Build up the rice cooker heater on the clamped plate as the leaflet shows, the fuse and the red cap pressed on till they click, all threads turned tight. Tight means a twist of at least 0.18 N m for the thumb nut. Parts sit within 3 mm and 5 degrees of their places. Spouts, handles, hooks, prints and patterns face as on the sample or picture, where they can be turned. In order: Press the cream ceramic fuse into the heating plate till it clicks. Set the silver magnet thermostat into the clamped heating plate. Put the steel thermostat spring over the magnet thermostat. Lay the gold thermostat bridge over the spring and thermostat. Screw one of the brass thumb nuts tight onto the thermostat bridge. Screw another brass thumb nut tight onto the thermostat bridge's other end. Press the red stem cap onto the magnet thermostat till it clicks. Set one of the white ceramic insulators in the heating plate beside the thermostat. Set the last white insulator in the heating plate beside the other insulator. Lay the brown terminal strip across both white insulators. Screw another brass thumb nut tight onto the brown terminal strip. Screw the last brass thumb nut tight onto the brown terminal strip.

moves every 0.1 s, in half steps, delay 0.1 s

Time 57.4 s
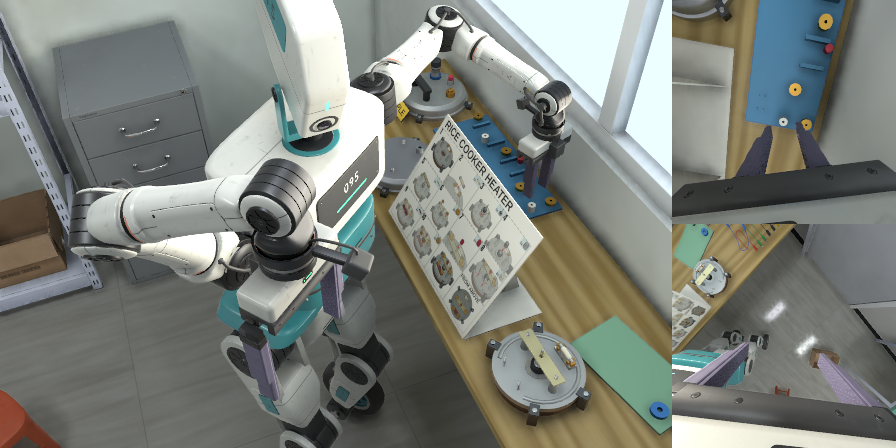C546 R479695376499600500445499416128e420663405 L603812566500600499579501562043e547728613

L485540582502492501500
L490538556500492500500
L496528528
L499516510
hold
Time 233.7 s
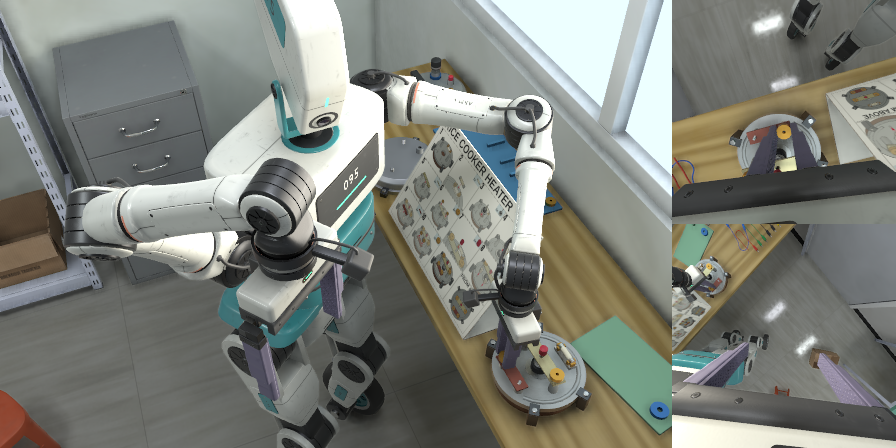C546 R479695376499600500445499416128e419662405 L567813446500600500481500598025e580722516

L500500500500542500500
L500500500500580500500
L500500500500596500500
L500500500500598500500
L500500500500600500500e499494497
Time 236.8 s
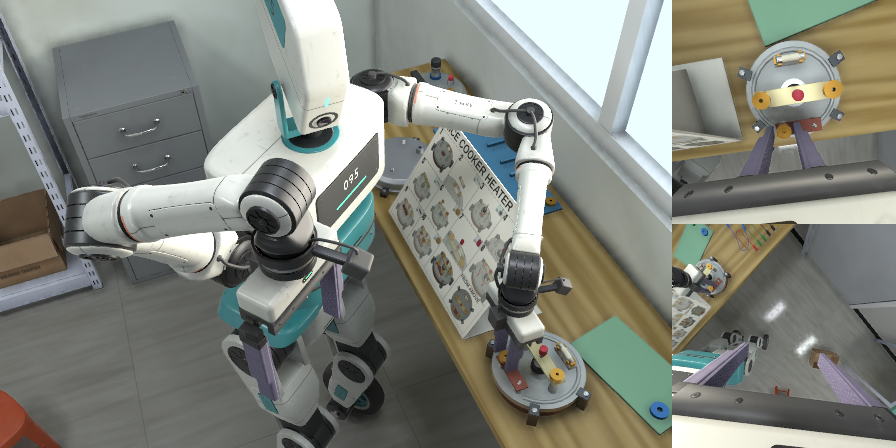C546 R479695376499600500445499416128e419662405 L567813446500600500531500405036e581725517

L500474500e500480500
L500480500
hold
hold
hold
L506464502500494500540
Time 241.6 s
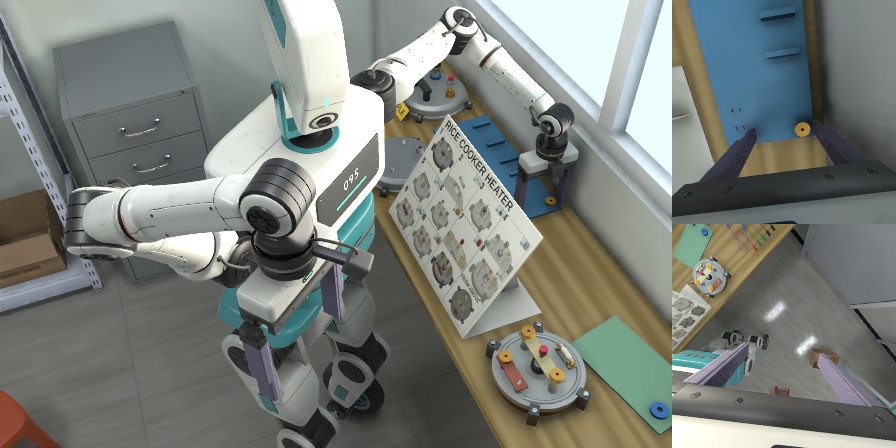C546 R479695376499600500445499416128e419662405 L609827562500600500595500532104e557726606

hold
L500498500500500500460
L500498500500500500460
L500500500500500500460
L500500500500500500460
L500500500500500500460
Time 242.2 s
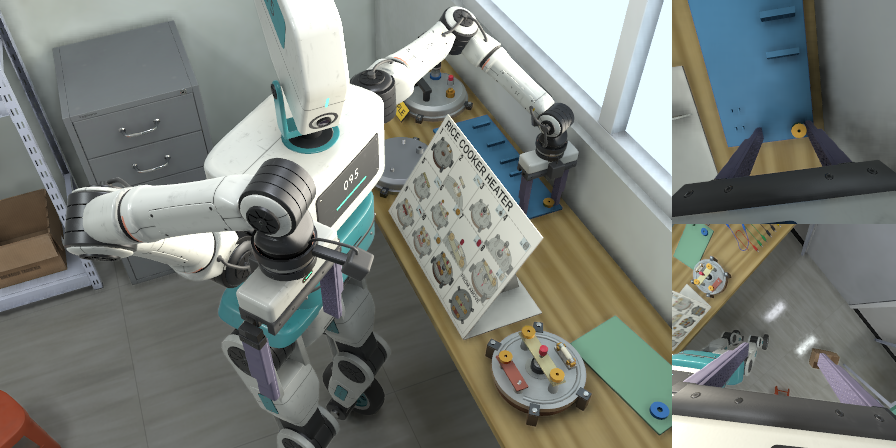C546 R479695376499600500445499416128e419662405 L609826562500600500595500532060e557726606

L500500500500500500462
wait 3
L500500500500500500496
hold
hold
L501486498500494500500
L501468492500486500500
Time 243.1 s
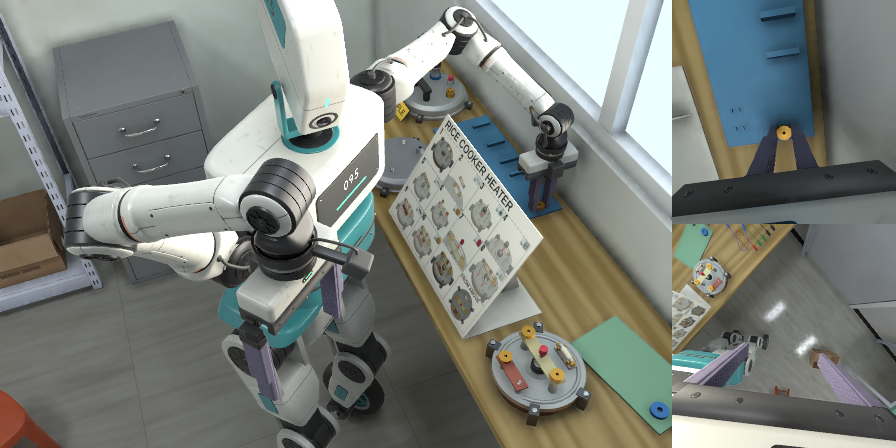C546 R479695376499600500445499416128e419662405 L609826562500600500595500532025e557726606

L501444475500474500500
L500426453502464501500
L501424432502458501500
L503432416500456500500
L501442407500456500500e546478455
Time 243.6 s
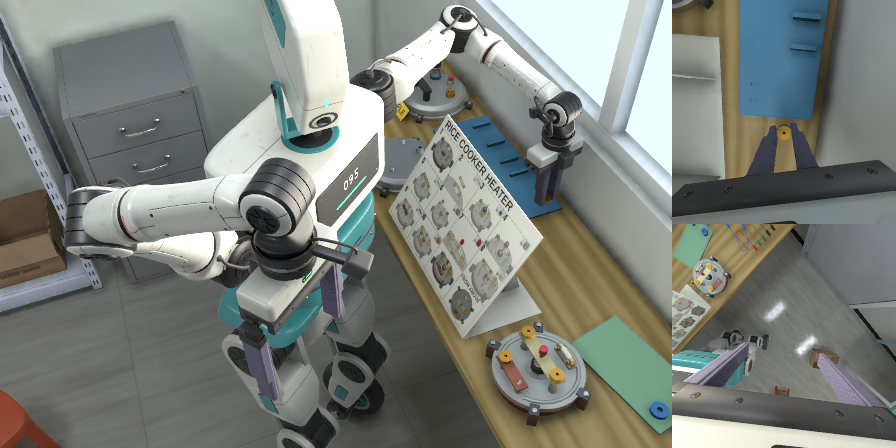C546 R479695376499600500445499416128e419662405 L609809550500600500581500559025e561724603

L503450403500458500500e552474444
L502456399500460500500e552474438
L500462398500460500500e550476433
L501464396498460499500
L498470393498460499500
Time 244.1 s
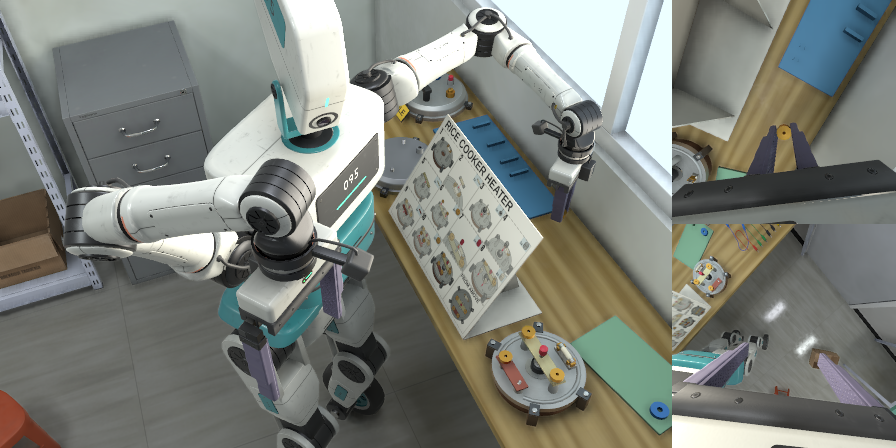C546 R479695376499600500445499416128e419662405 L610797523500600501552499585025e575717585

L492474393498460499500
L489476394498460499500
L483480394498460499500
L477484394500460500500e522480410
L470488394500460500500e516480408
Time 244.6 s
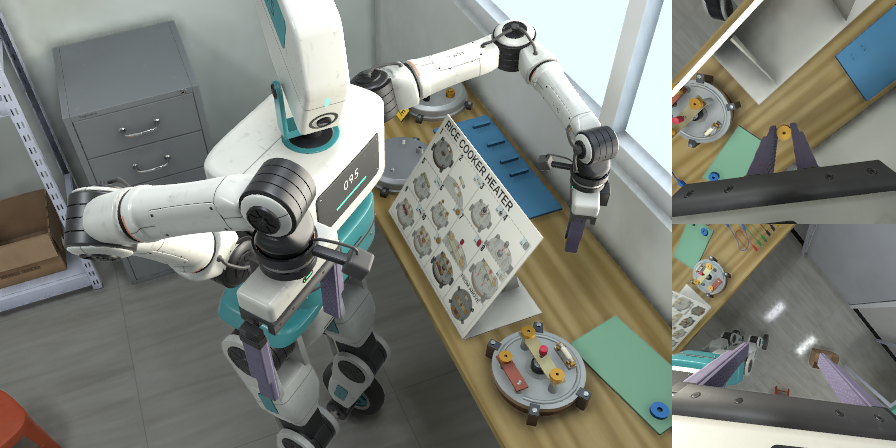C546 R479695376499600500445499416128e419662405 L606790493500600500517500599025e583713561

L465490396498460499500e510488412
L458494398498460499500e504490412
L455496401498458499500
L450500403498458499500
L442506407498458499500
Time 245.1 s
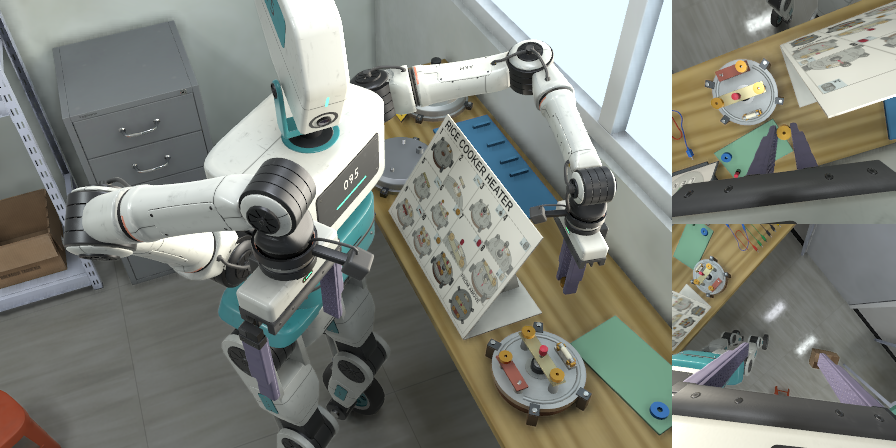C546 R479695376499600500445499416128e419662405 L596788465500600500478500598025e584710536

L438514412500458500500
L437520414500456500500
L437530416498452499500
L439542421498452499500
L451558436498454499500
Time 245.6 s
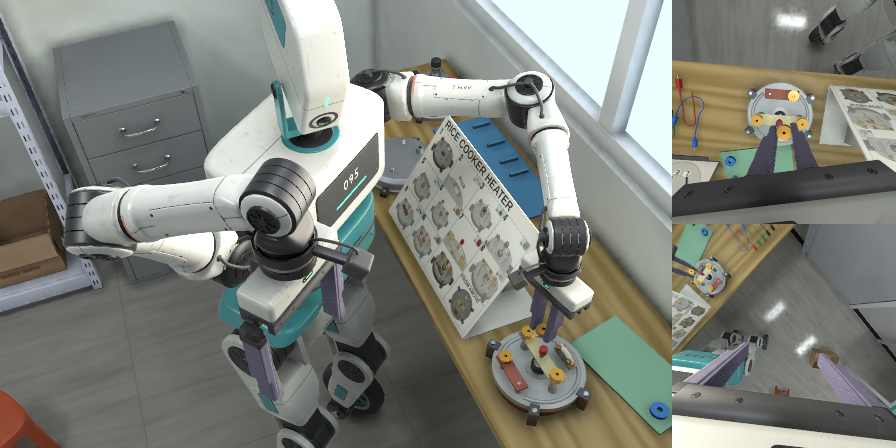C546 R479695376499600500445499416128e419662405 L578794441500600501440500580025e578713512

L463568450497456501500
L479560471497468501500
L491542488498480499500
L499520497
L500504500500498500500
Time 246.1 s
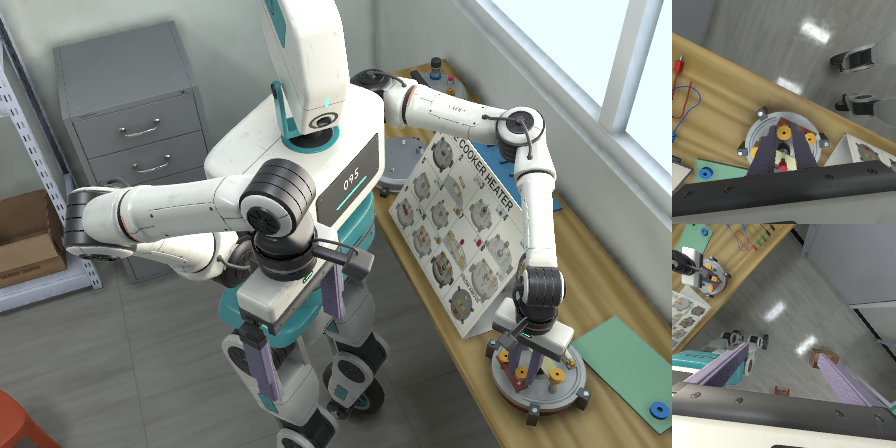C546 R479695376499600500445499416128e419662405 L571809432500600500419500558025e574721504

hold
hold
L500504500
L500510500
L500514500
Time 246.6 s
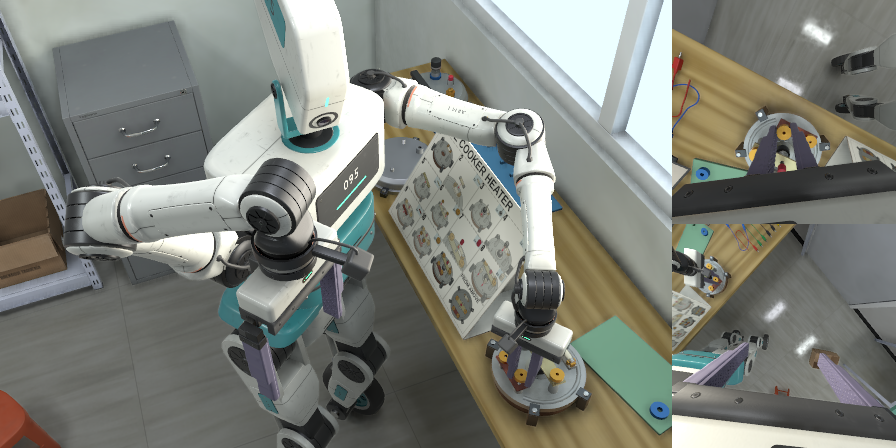C546 R479695376499600500445499416128e419662404 L571810432500600500419500558025e574721504

L501514498
L501512498
L500508500
L500504500
L500502500
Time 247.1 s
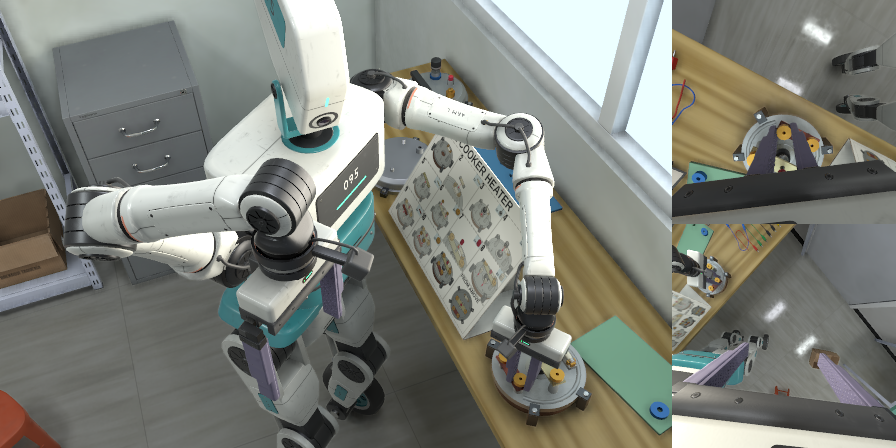C546 R479695376499600500445499416128e419662404 L571812432500600500419500558025e574723503

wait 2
L500500500500546500500
L499500502500592500500
L499500502500608500500
L500500500500610500500
L500500500500610500500
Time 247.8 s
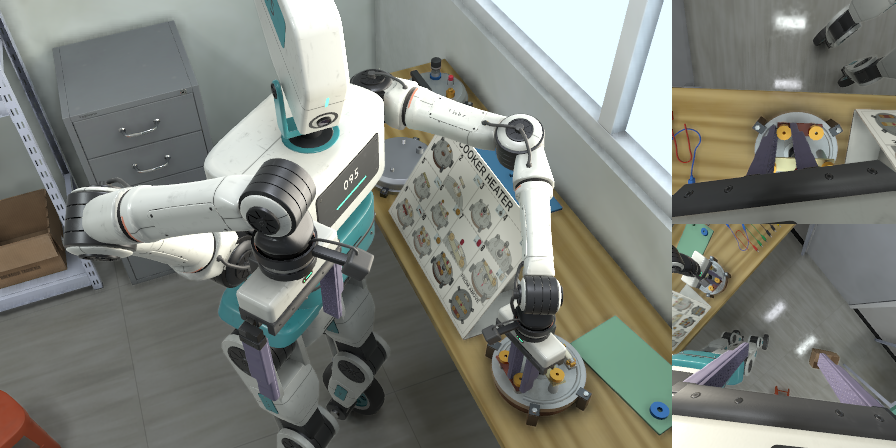C546 R479695376499600500445499416128e419662404 L571812432500600500470500595025e574724504

L500500500500610500500
L502500501500610500500e501498498
L502500501500610500500
L502500501500610500500
L502500501500610500500
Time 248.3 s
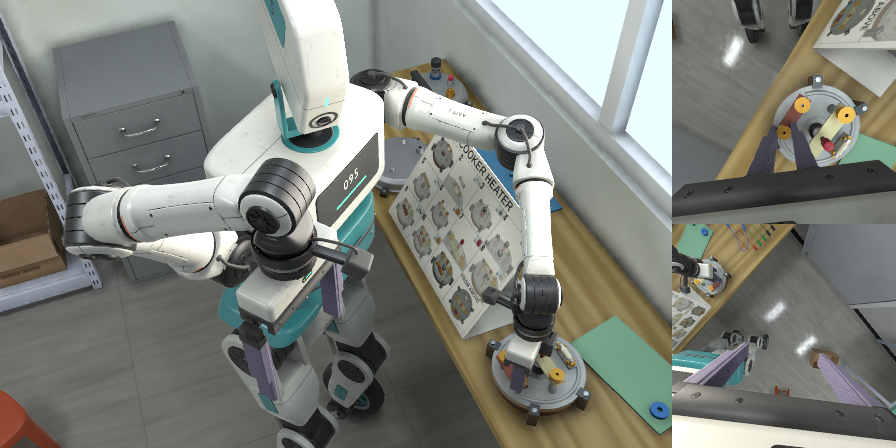C546 R479695376499600500445499416128e419662405 L571812432500600500567500574025e574725505

L502500501500612500500
L500500500500612500500
L501500498500610500500
L501500498500610500500
L501500498500610500500
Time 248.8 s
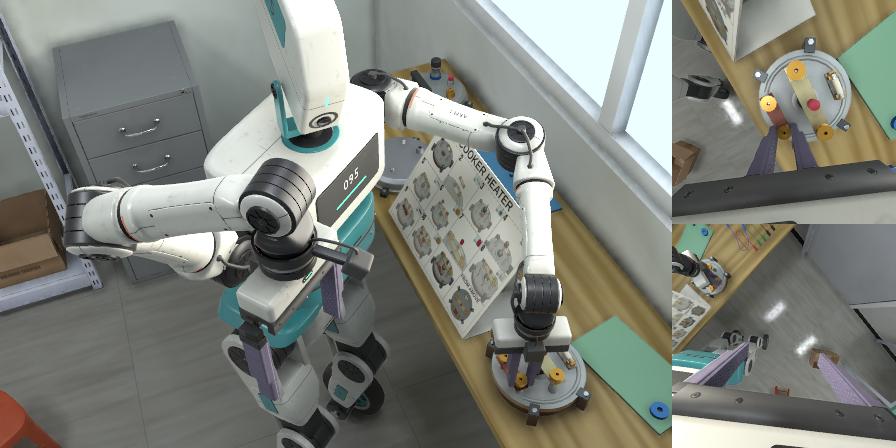C546 R479695376499600500445499416128e419662404 L572812432500600500598500479025e575726505

L501500498500610500500
L501500498501610498500
L501500498501610498500
L501500498500610500500
L501500498500610500500
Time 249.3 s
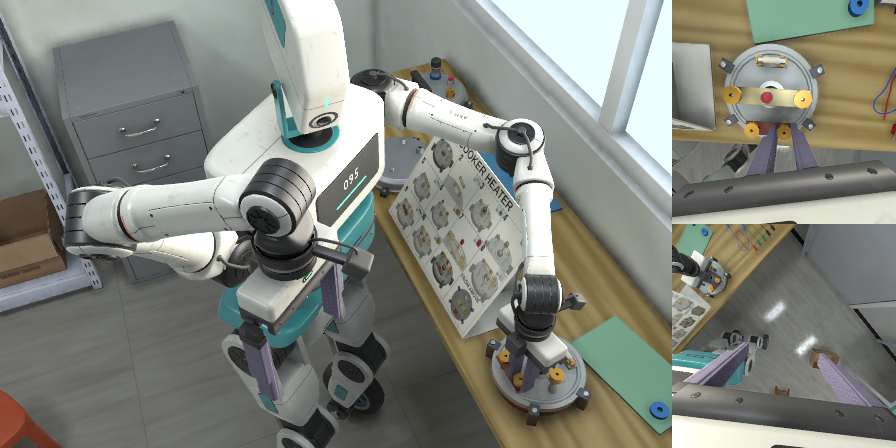C546 R479695376499600500445499416128e419662404 L572812432500600500532500405025e575728505

L498500499500610500500
L498500499500610500500
L498500499500612500500
L498500499500612500500
L498500499500610500500
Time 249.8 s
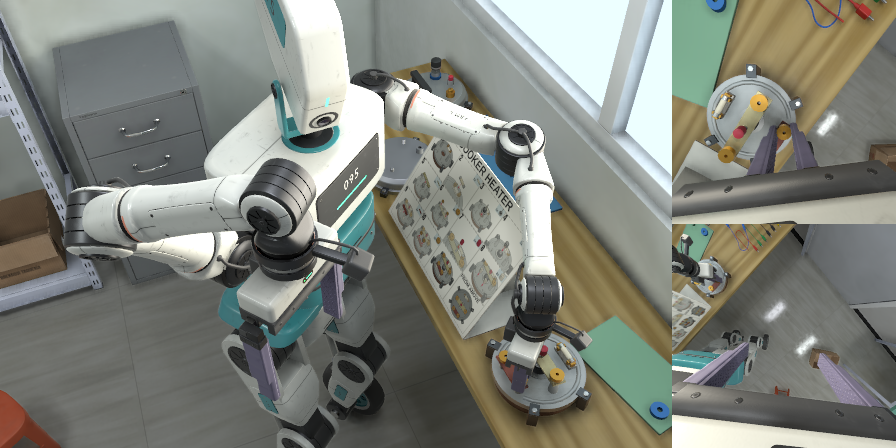C546 R479695376499600500445499416128e419662404 L572812432500600500434500425025e575729505

L498500499500602500500
L500500500500564500500
hold
L500500500500504500500
hold
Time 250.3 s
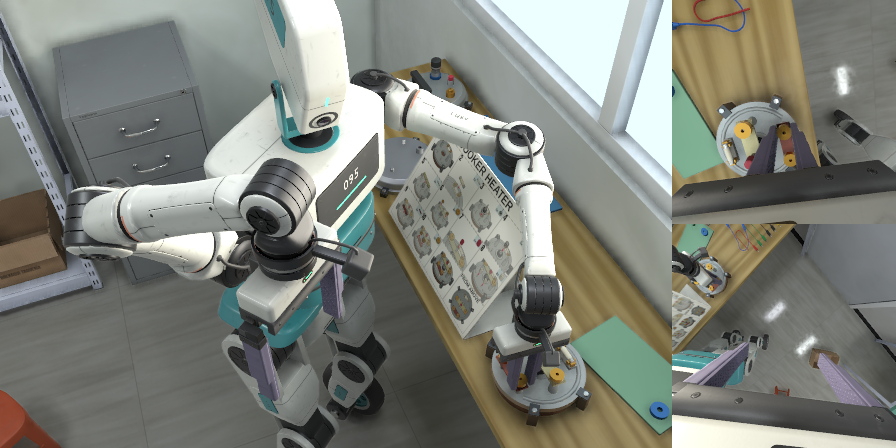C546 R479695376499600500445499416128e419662405 L572812432500600500403500475025e575729505

hold
L500500500500500500514
hold
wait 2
L500500500500492500500
L500500500500452500500e500492500
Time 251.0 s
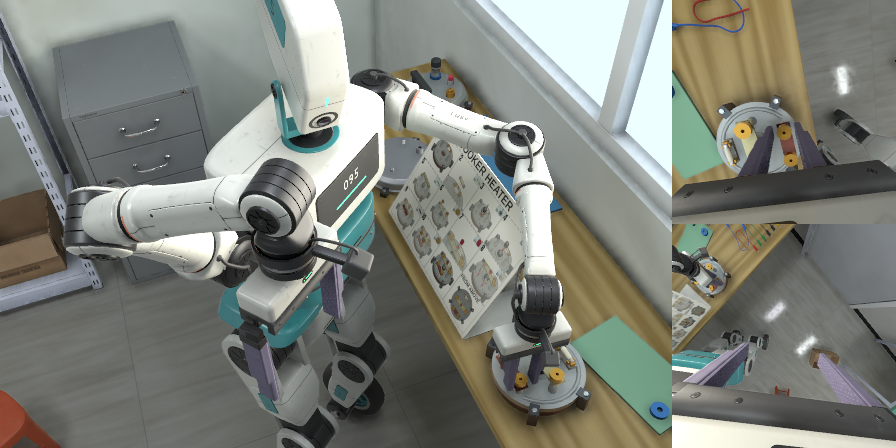C546 R479695376499600500445499416128e419662404 L572812432500600500403500475039e575729505

L500500500500410500500
L502498501500392500500
L502498501500390500500
L501500503500388500500
L499502502500388500500
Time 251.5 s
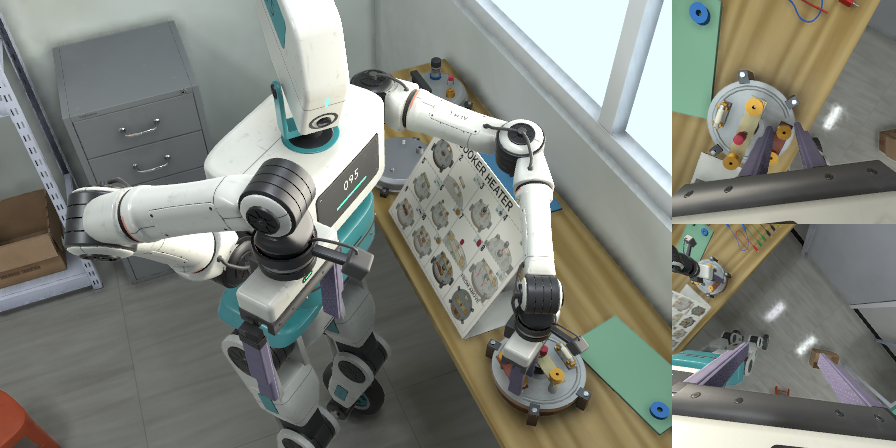C546 R479695376499600500445499416128e419662405 L572812432500600500457500410039e575728505

L500500500500388500500
L500500500500388500500
L500500500500388500500
L499500502500388500500e500494500
L499500502500388500500
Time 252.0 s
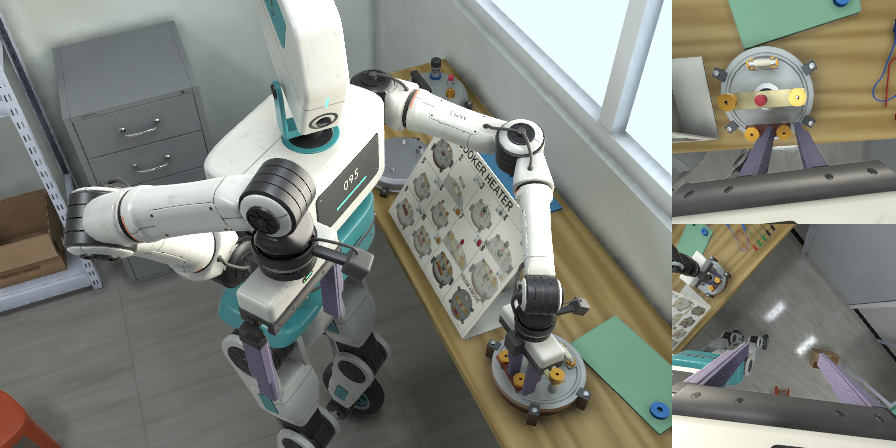C546 R479695376499600500445499416128e419662405 L572812432500600500557500418039e574727505

L498500499500388500500
L498500499500388500500
L500500500500388500500
L500500500500388500500
L500500500500388500500e500490500
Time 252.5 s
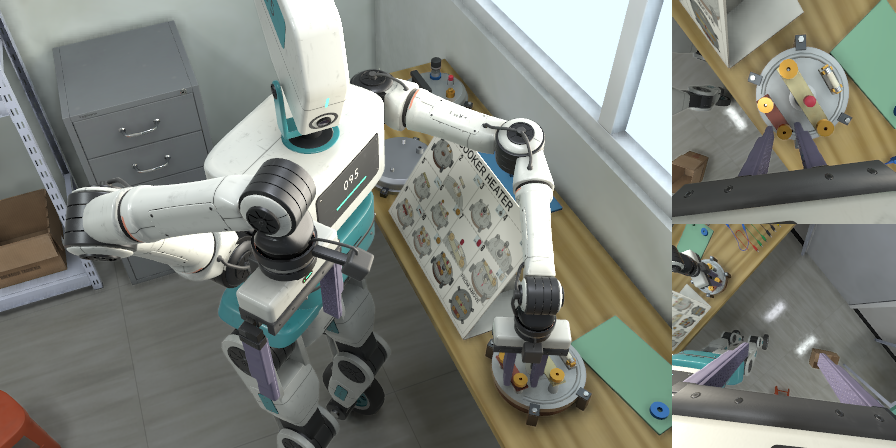C546 R479695376499600500445499416128e419662405 L571812432500600501600500510039e574727505

L500500500501388498500
L500498500501388498500
L498500499500388500500
L500500500500388500500
L500500500500388500500
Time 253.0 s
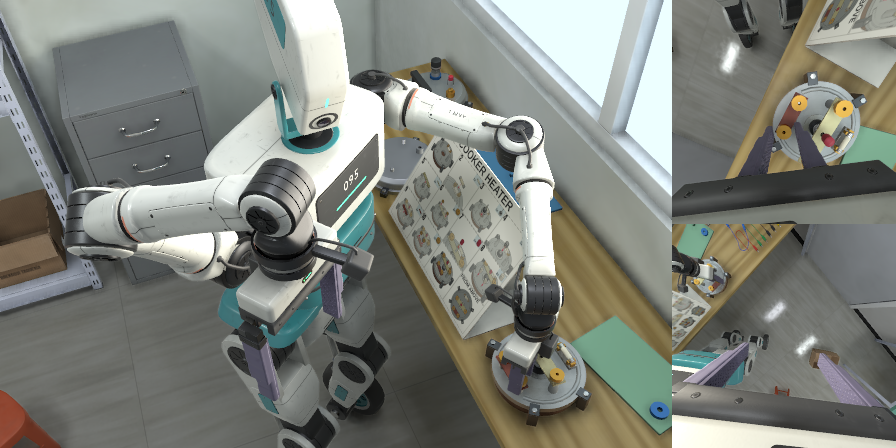C546 R479695376499600500445499416128e419662405 L571812432499600501540500592039e574725504

L500500500501388498500
L500500500501388498500
L501500498500388500500
L500500500500388500500
L500500500500396500500
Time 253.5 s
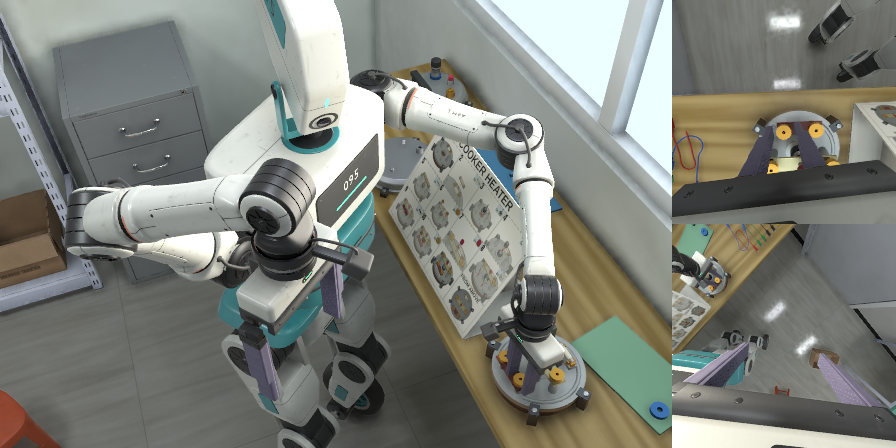C546 R479695376499600500445499416128e419662405 L571812432500600500440500580039e574723504

L500500500500436500500
L500500500500478500500
L500500500500496500500
hold
hold
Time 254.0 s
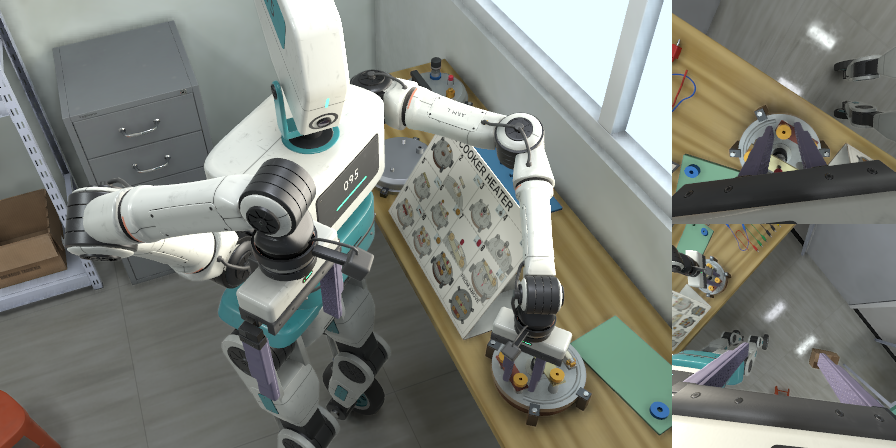C546 R479695376499600500445499416128e419662405 L571812432500600500414500550039e574723504

L500500500500502500481
hold
L500500500500500500500
hold
hold
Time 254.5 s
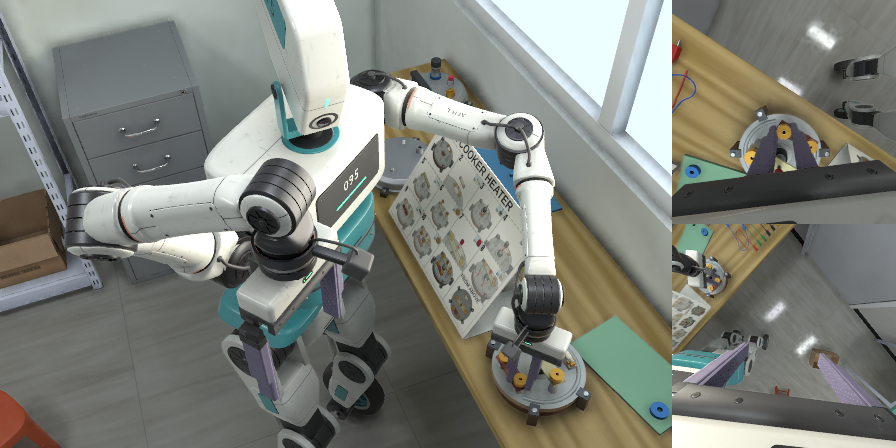C546 R479695376499600500445499416128e419662405 L571812432500600500414500551025e574723504

hold
L500500500500508500494
L500500500500544500500
L500500500500584500500
L500500500500602500500e500500500
L500500500500604500500
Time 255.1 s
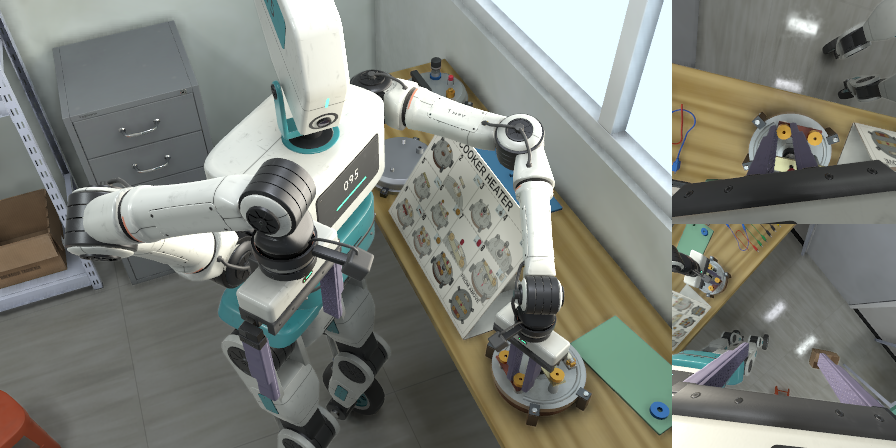C546 R479695376499600500445499416128e419662405 L571812432500600500451500587025e574723504

L500500500500604500500
L500500500500606500500
L500500500500606500500
L500500500500606500500
L500500500500606500500
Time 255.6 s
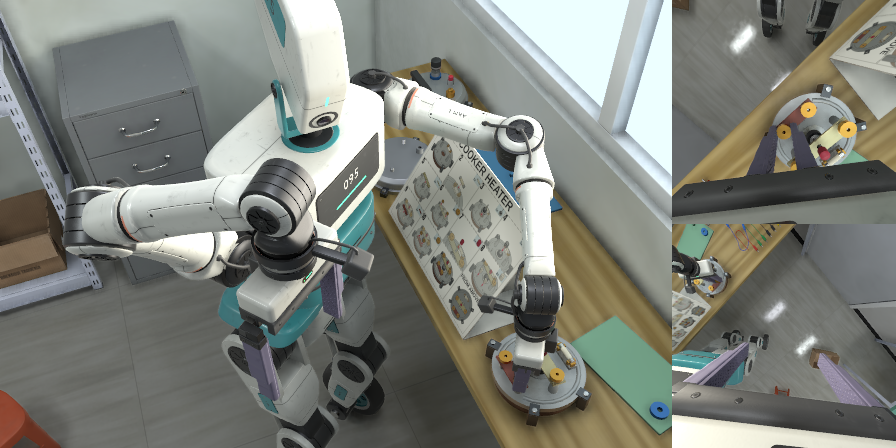C546 R479695376499600500445499416128e419662404 L571812432500600500546500589025e574725504

L500500500500606500500
L501500498500606500500
L501500498500606500500
L501500498500606500500
L501500498500604500500
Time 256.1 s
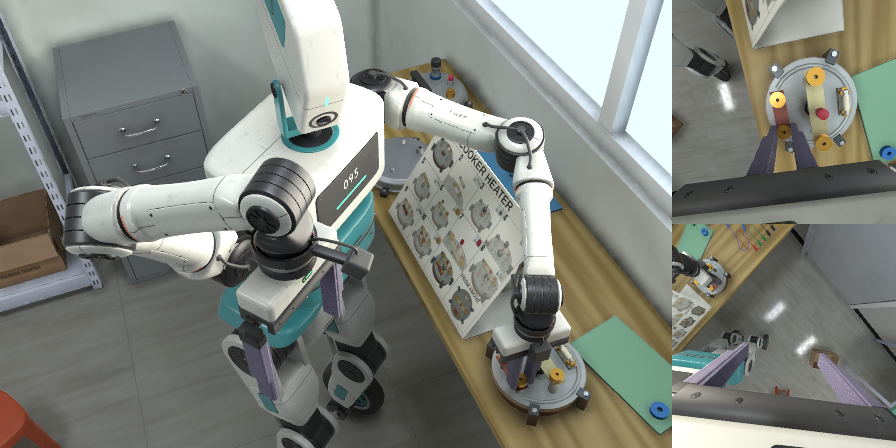C546 R479695376499600500445499416128e419662404 L571812432500600500600500509025e574726505

L500500500500604500500
L500500500500606500500
L500500500500606500500
L500500500500606500500
L500500500500606500500
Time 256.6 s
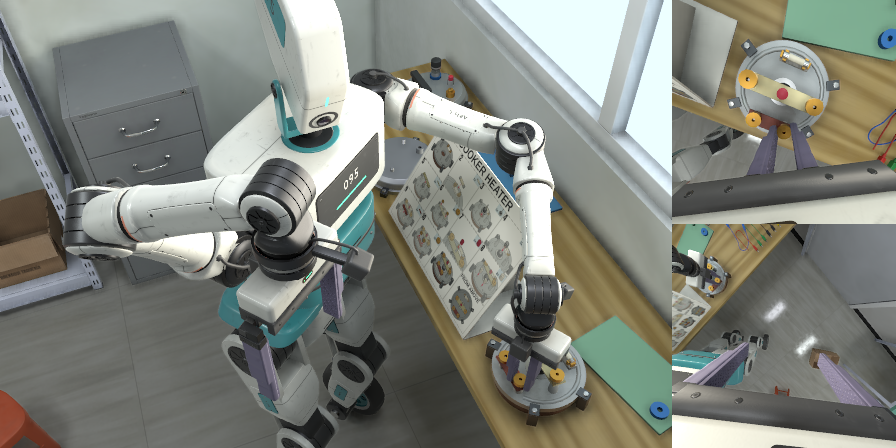C546 R479695376499600500445499416128e419662404 L572812432500600500562500421025e575727505

L500500500500606500500
L500500500500606500500
L500500500500606500500
L500500500500606500500e500496500
L500500500500606500500
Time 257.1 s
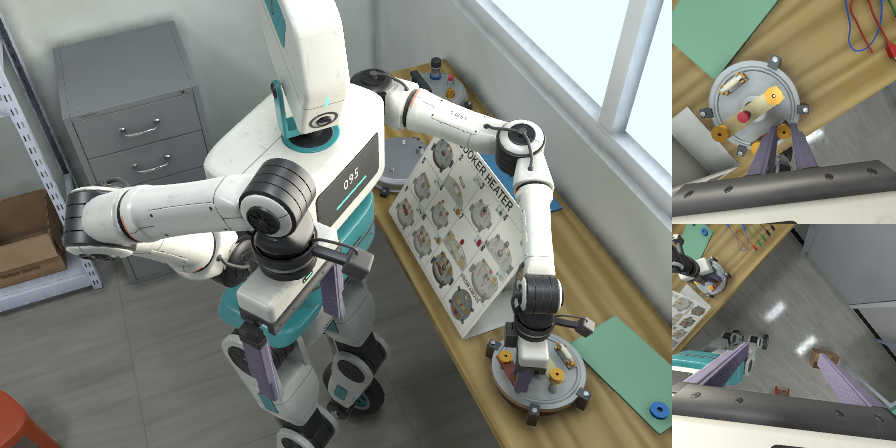C546 R479695376499600500445499416128e419662404 L572812432500600500467500406025e575728505

L500500500500606500500
L500500500500604500500
L500500500500604500500
L500500500500598500500
L500500500500562500500
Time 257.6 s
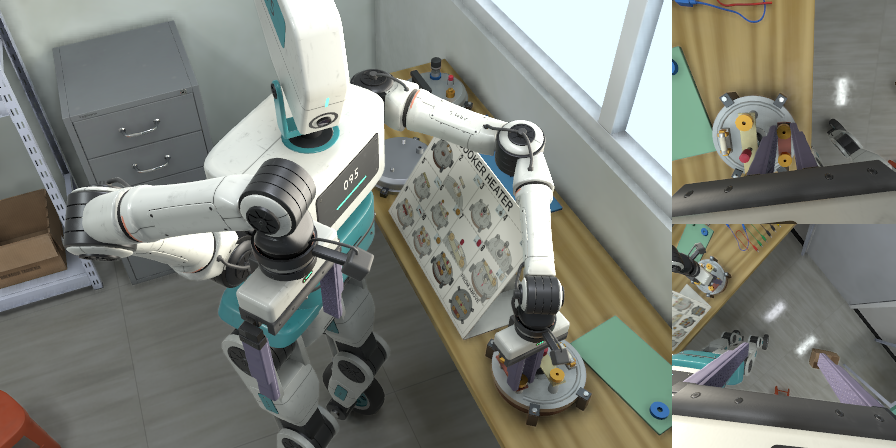C546 R479695376499600500445499416128e419662405 L571813432500600500404500474025e575729505

L500500500500522500500
L500500500500504500500
hold
L500500500500500500514
hold
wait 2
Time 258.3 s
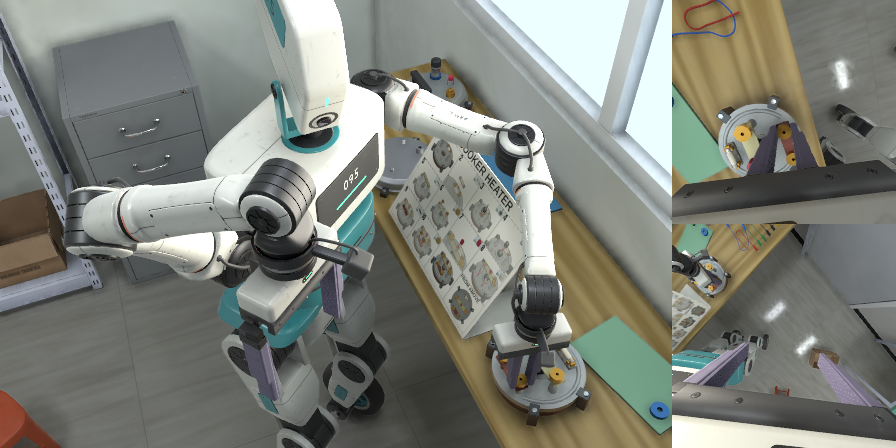C546 R479695376499600500445499416128e419662405 L571813432500600500401500484025e575729505

hold
hold
L500500500500492500500
L500500500500452500500
L500500500500412500500
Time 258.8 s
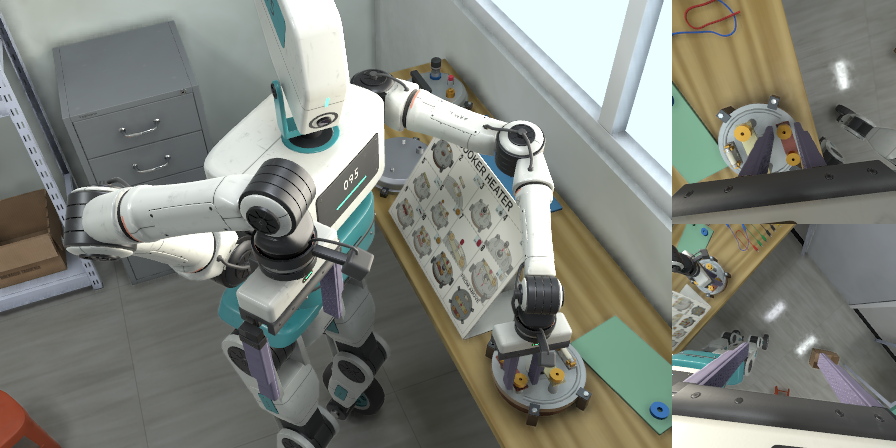C546 R479695376499600500445499416128e419662405 L571813432500600500403500477039e575729505

L500500500500392500500
L500500500500388500500
L500500500500388500500e500494500
L500500500500388500500
L500500500500388500500
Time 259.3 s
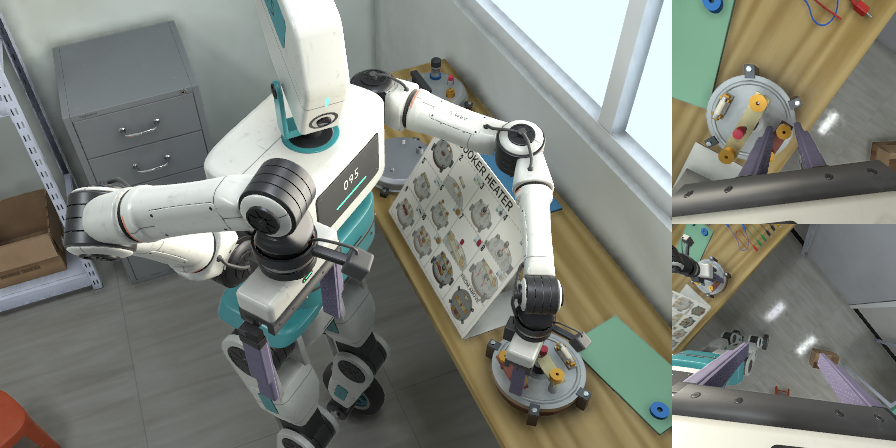C546 R479695376499600500445499416128e419662405 L572813432500600500469500405039e575728505

L498500499500388500500
L500500500500388500500
L500500500500388500500
L500500500498388499500
L500500500498388499500e501490503
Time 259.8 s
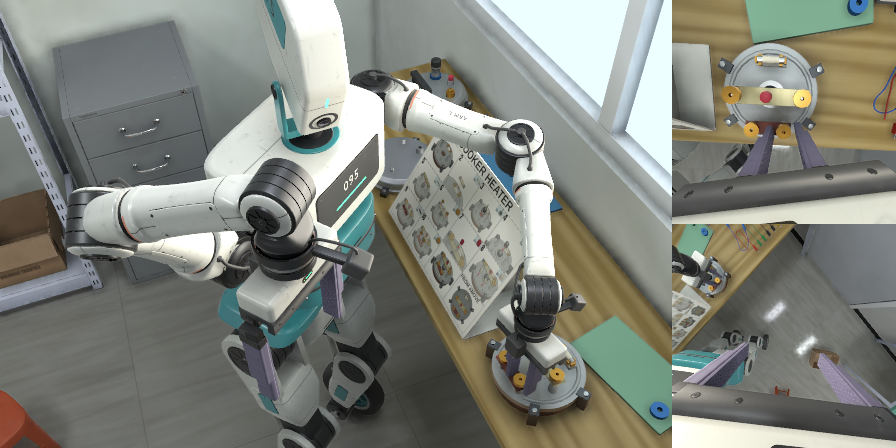C546 R479695376499600500445499416128e419662405 L571813432500600500567500426039e574727505

L500500500500388500500
L500500500500388500500
L500500500500388500500
L500500500500388500500
L500500500500388500500
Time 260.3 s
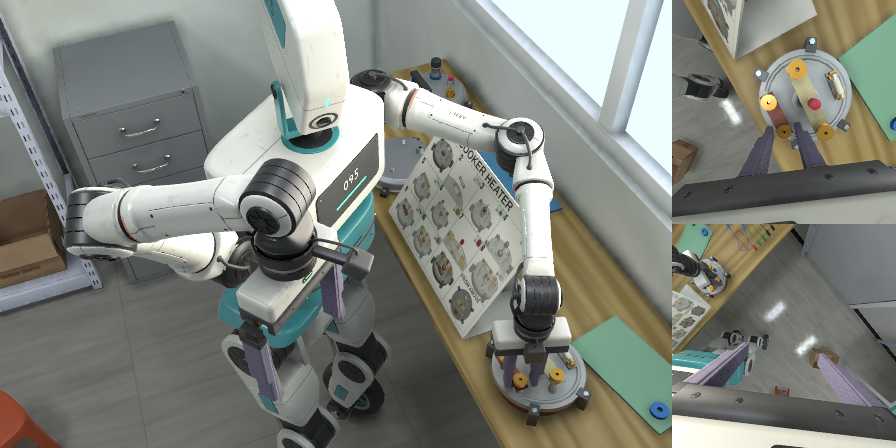C546 R479695376499600500445499416128e419662405 L571813432500600500597500522039e574726504

L500500500500388500500
L500500500500388500500
L500500500500388500500
L502500501498388499500
L500500500498388499500e501488496
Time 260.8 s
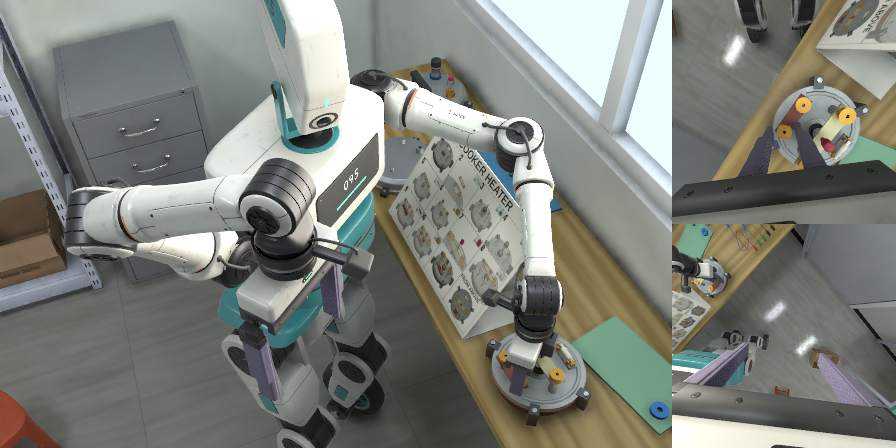C546 R479695376499600500445499416128e419662405 L571813432500600500528500596039e574725504

L500500500500388500500
L500500500502388501500
L500500500500388500500
L500500500500396500500
L499500502500436500500
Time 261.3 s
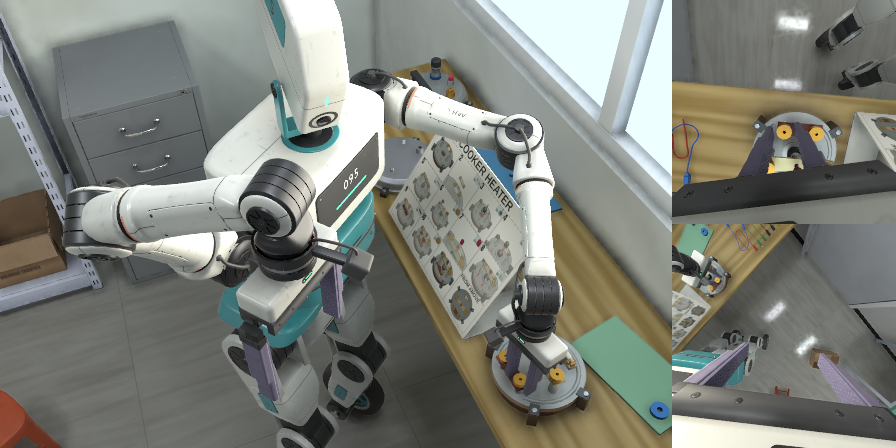C546 R479695376499600500445499416128e419662404 L571813432500600500431500572039e574723504

L500500500500478500500
L500500500
hold
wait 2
L500500500500500500481
hold
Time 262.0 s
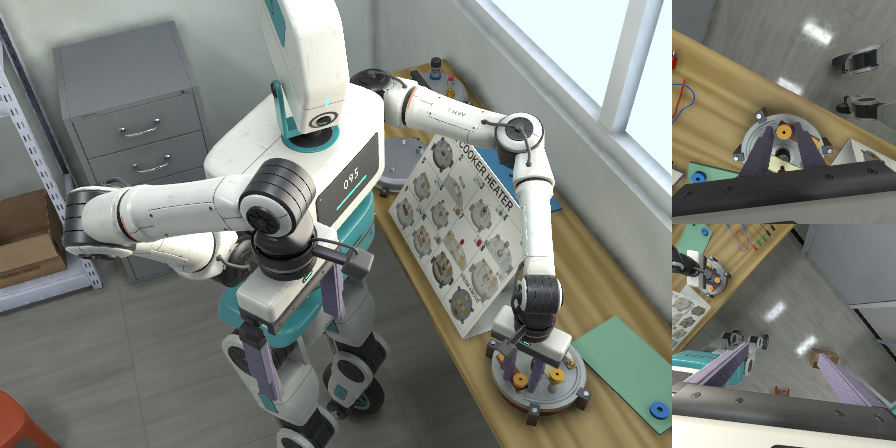C546 R479695376499600500445499416128e419662404 L571813432500600500419500558039e574723504

hold
hold
hold
hold
L500500500500524500494
L500500500500568500500
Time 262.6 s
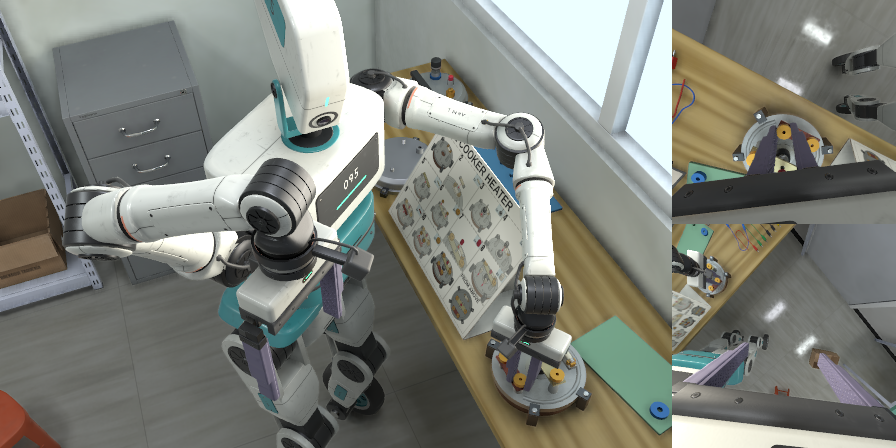C546 R479695376499600500445499416128e419662404 L571813432500600500420500560025e574723504

L500500500500600500500
L500500500500610500500
L500500500500610500500
L500500500500610500500
L500500500501610498500
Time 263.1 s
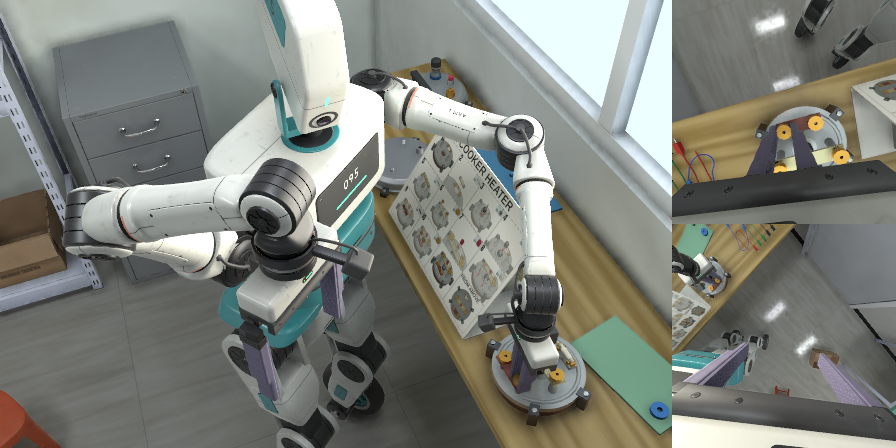C546 R479695376499600500445499416128e419662404 L571813432500600500501500600025e574725504

L500500500501610498500
L500500500500610500500
L500500500500610500500
L500500500500610500500
L500500500500610500500
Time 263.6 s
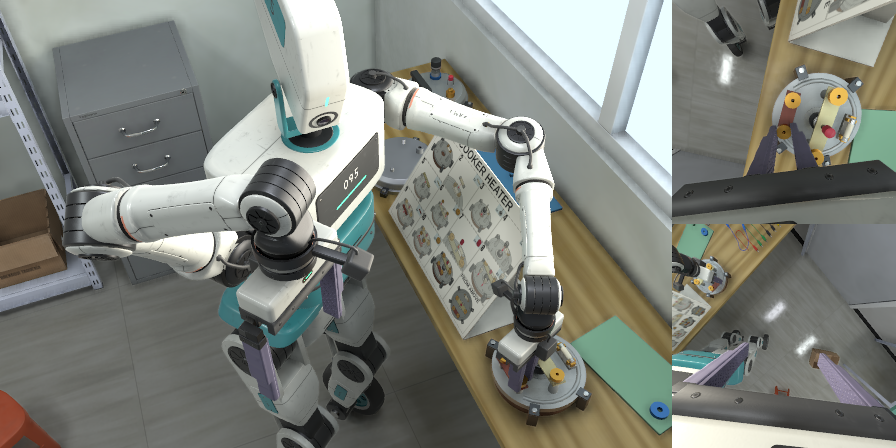C546 R479695376499600500445499416128e419662404 L571813432500600500587500550025e575726505

L500500500500612500500
L500500500500612500500
L500500500500610500500
L500500500500610500500
L500500500500610500500
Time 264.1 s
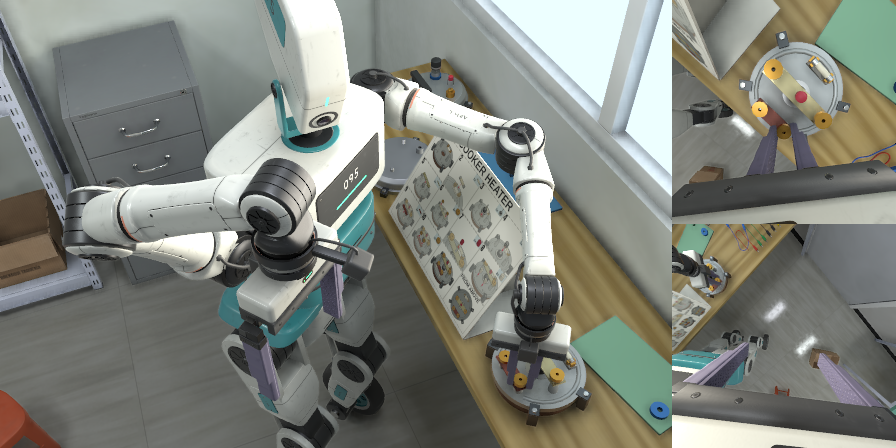C546 R479695376499600500445499416128e419662404 L571813432500600500587500450025e575728505

L500500500500610500500e500496500
L498500499500610500500
L498500499500610500500
L498500499500610500500
L500500500500610500500
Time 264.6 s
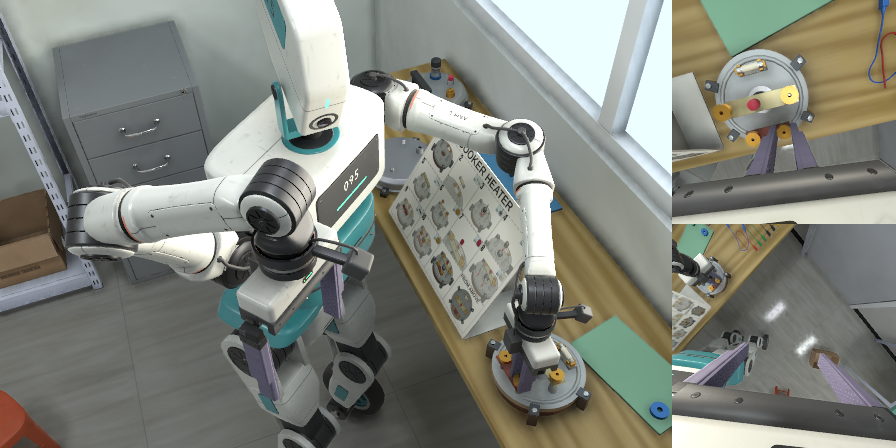C546 R479695376499600500445499416128e419662405 L572813432500600500501500400025e575728505

L500500500500610500500
L500500500500610500500
L500500500500612500500
L500500500500612500500
L500500500500586500500
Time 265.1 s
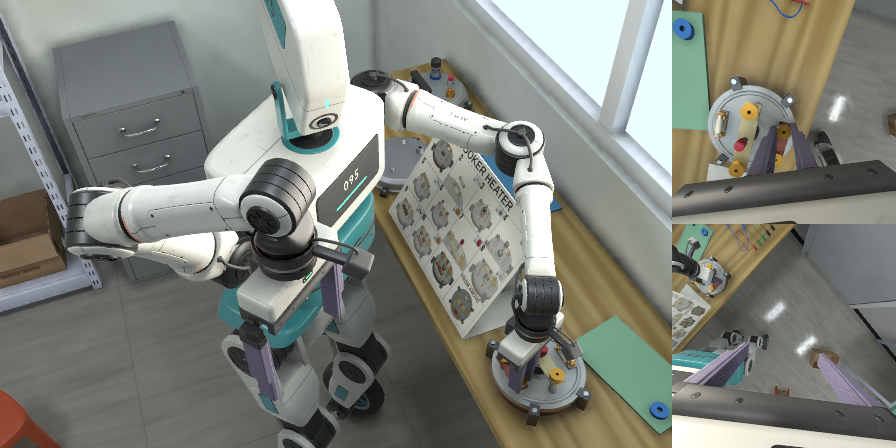C546 R479695376499600500445499416128e419662405 L571813432500600500414500449025e575729505

L500500500500540500500
hold
hold
L500500500500500500514
hold
hold
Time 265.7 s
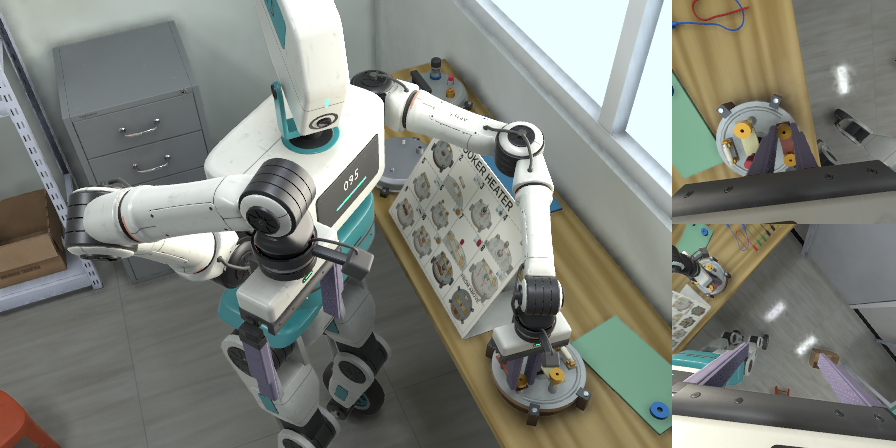C546 R479695376499600500445499416128e419662405 L571813432500600500403500475025e575729505

hold
L500500500500492500500
L500500500500454500500
L500500500500412500500
L500500500500392500500e500492500
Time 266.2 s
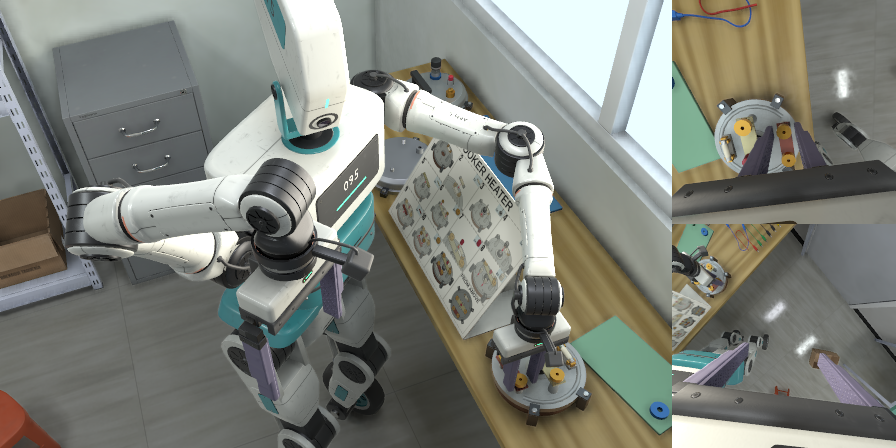C546 R479695376499600500445499416128e419662405 L571813432500600500412500453039e575729505

L500500500500388500500
L500500500500388500500
L498500499500388500500
L500500500500388500500
L500500500500388500500
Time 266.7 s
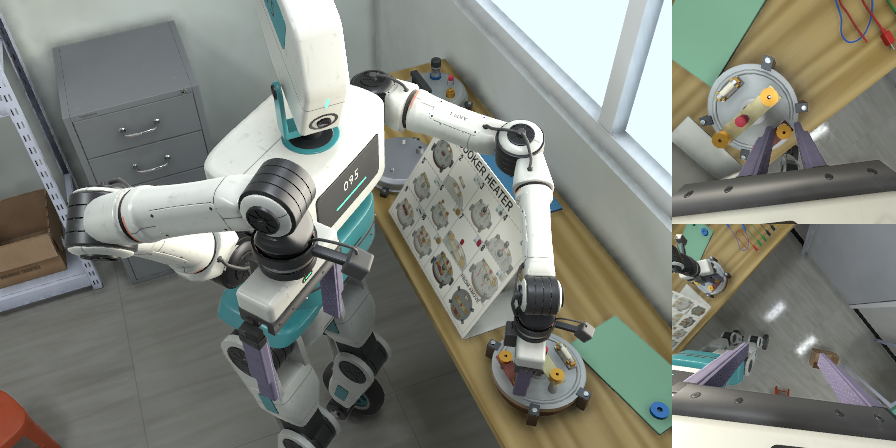C546 R479695376499600500445499416128e419662405 L571813432500600500497500400039e574728505

L500500500498388499500
L500500500498388499500
L500500500500388500500
L500500500500388500500
L500500500500388500500e499492497
